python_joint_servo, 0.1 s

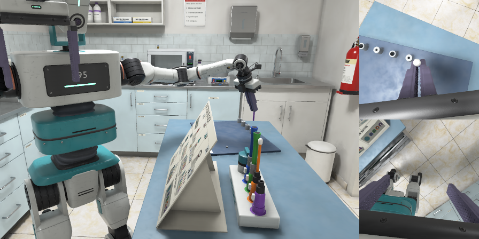R joints 125 33 -76 98 -53 115 -103, 345 -140 405, 0 0 -100, 0 -100 0, 128. L joints 127 108 -106 81 -125 91 -129, 251 807 165, 6 44 -90, 99 -14 0, 6. Torso joints 392. Base. Camera 1002 -264 495, -75 59 -30, 62 79 1
right.servo_j([2.177, 0.583, -1.331, 1.712, -0.929, 2.014, -1.800])
right.gripper.move(0.128)
left.servo_j([2.212, 1.891, -1.852, 1.412, -2.186, 1.582, -2.255])
left.gripper.move(0.006)
torso.move(0.392)
base.move(0.000, 0.000, 0.000)

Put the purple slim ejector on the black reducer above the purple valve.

left.servo_j([2.190, 1.810, -1.882, 1.465, -2.130, 1.605, -2.152])
left.gripper.move(0.000)
